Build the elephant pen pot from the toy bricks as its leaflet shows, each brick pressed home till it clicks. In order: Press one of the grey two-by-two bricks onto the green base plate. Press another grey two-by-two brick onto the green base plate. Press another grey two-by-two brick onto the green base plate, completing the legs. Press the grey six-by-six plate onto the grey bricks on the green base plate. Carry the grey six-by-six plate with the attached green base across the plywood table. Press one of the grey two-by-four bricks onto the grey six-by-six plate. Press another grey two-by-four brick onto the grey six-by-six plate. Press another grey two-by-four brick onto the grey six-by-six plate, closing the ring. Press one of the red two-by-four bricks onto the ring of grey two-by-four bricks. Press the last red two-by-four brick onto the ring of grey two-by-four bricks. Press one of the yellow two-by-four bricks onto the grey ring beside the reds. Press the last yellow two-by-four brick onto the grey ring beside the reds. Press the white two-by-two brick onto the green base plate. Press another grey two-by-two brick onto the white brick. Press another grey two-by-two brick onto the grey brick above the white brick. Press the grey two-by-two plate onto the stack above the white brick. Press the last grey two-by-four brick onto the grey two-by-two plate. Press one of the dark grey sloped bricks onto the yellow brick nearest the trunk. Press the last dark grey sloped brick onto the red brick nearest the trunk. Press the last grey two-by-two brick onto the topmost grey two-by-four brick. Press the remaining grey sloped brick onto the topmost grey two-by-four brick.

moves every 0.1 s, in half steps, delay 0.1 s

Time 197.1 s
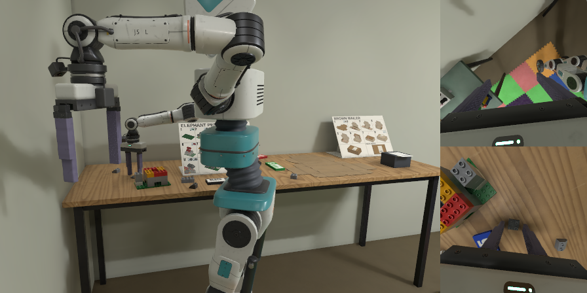C512 R389617631500600500407500538052e463535635 L435544402500600500527500596128e510478409

R500504500500500500460
hold
R500500500502500501469
hold
R500498500
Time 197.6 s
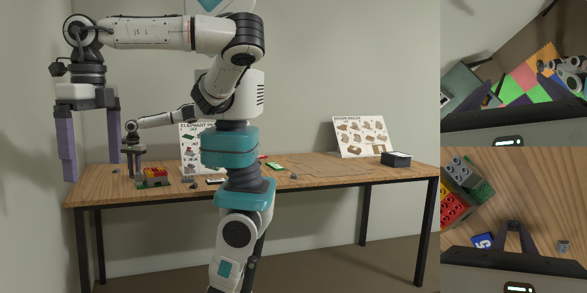C512 R389619631500600500407500538031e463536634 L435544402500600500527500596128e510478409

R498486499
R502470494500504500500
R514448466498522499500e512480529
R526432436498542499500
R536430416500554500500
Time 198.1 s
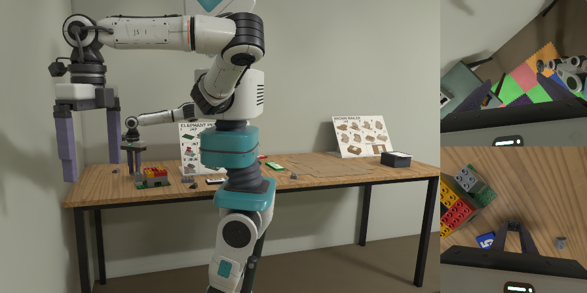C512 R390612628500600500410500544031e464534638 L435544402500600500527500596128e510478409

R539436409500560500500
R539448404498562499500
R539464409497560498500
R530490429497546498500
R520512453499530497500
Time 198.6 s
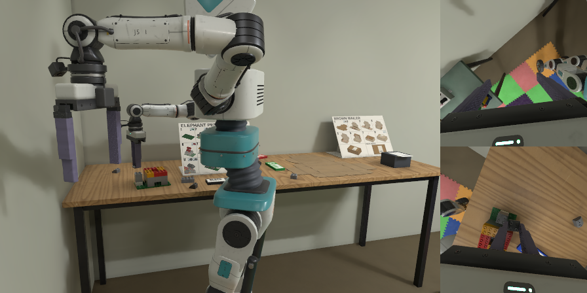C512 R400597606499600501442499581031e466533641 L435544402500600500527500596128e510478409

R509518475499516497500
R503514492
R500510500
hold
R500500500
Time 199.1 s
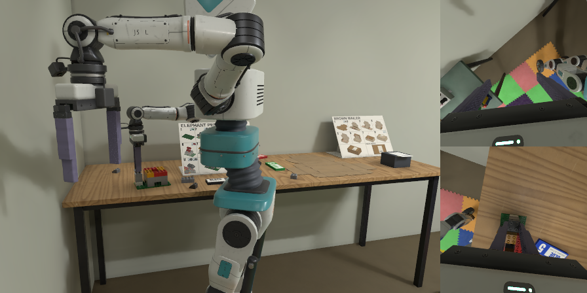C512 R403600597500600500459500591031e466536638 L435544402500600500527500596128e510478409

hold
R500500500
R503502499500498504500
R504506498498498506500
R503508499498500503500
R500508500
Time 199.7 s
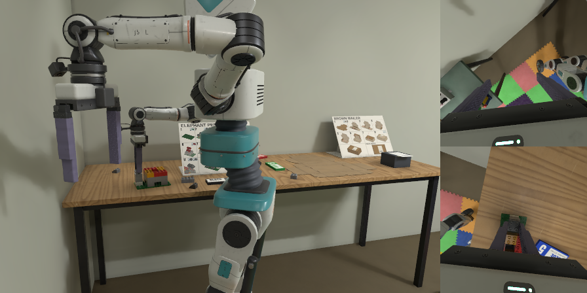C512 R404600597498600500458500591031e467536640 L435544402500600500527500596128e510478409

hold
R500506500
R500512500
R500520500
R500522500
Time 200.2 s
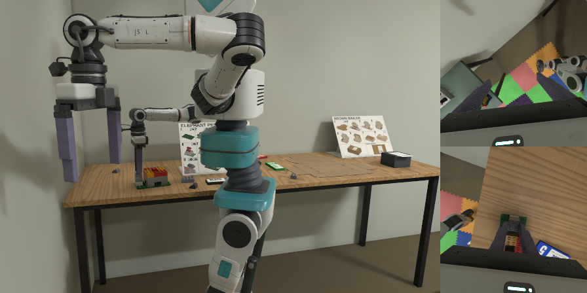C512 R404602597497600499459500591031e467537640 L435544402500600500527500596128e510478409

hold
hold
R500508500
R500502500500500500512
hold
hold
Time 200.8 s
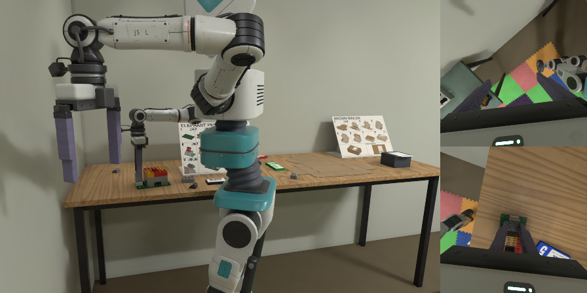C512 R404602597497600499458500591031e468538640 L435544402500600500527500596128e510478409

hold
R501494498
R501472498e497484505
R506450502500500500508e499474513
R541454514500506500500e522482536
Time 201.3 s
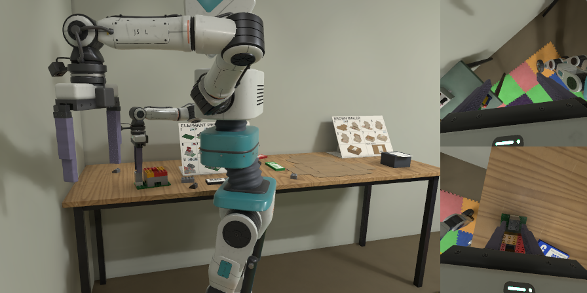C512 R404599597497600499458500591051e467536640 L435544402500600500527500596128e510478409

R581472525501510498500
R602490534499512497500
R607502532499514497500
R607510532499514497500
R607514532500514496500
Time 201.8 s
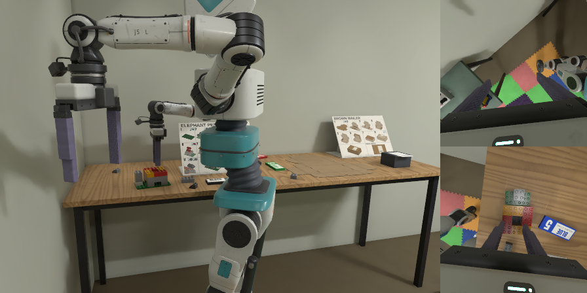C512 R427594604497600499468500595051e481535654 L435544402500600500527500596128e510478409

R606526531500514496500
R599540530499512497500
R593554528499512497500
R586558526500510496500
R556546516501506498500
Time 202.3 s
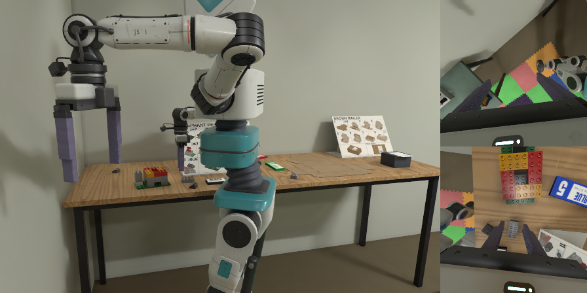C512 R454604612499600500480500598051e505535665 L435544402500600500527500596128e510478409

R525532509500504500500
R508518503
R502506501
hold
hold
R499516502
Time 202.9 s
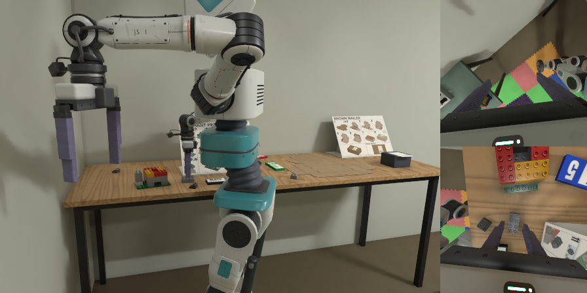C512 R460610614500600500482500598051e513535667 L435544402500600500527500596128e510478409

R499534502
R500534500
R501522498
R501510498
hold
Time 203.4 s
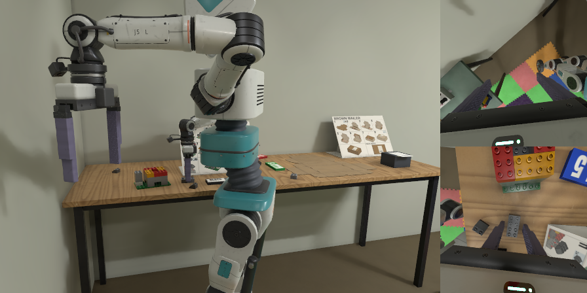C512 R460616614500600500482500598051e513537666 L435544402500600500527500596128e510478409

hold
R500500500500500500460
R500500500500500500460
R500500500500500500460
R500500500500500500460
hold
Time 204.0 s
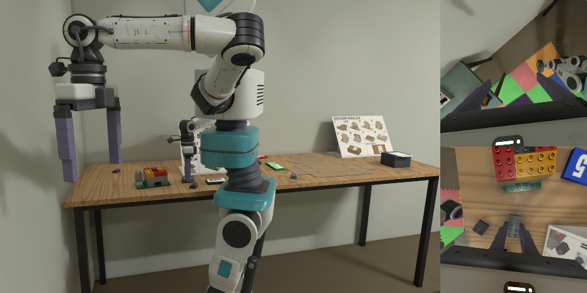C512 R460617614500600500482500598031e513537666 L435544402500600500527500596128e510478409

hold
R500498500
R500486500e493488503
R494470498
R474444493500496500500
R449422487501492498500
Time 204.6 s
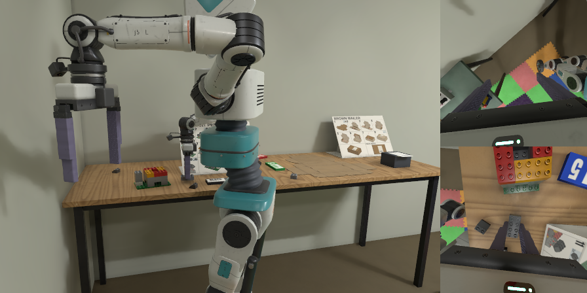C512 R459612614500600500482500598031e512535667 L435544402500600500527500596128e510478409

R434416482501492498500
R426424479500490500500
R414444474500488500500
R407466472500488500500
R399482469500488500500
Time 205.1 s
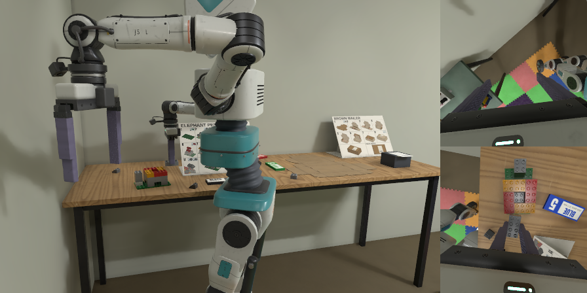C512 R439593608501600500472500596031e494534662 L435544402500600500527500596128e510478409

R395492471501486503500
R393496470501486503500
R399502472501486503500
R424516478501490503500
R451526488501494503500
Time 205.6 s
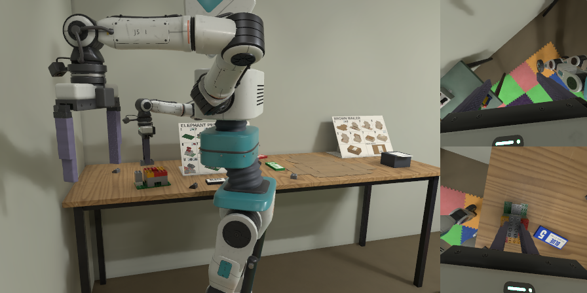C512 R411591600501600500460501592031e471533646 L435544402500600500527500596128e510478409

R476524497
R496518500
R500510500
hold
hold
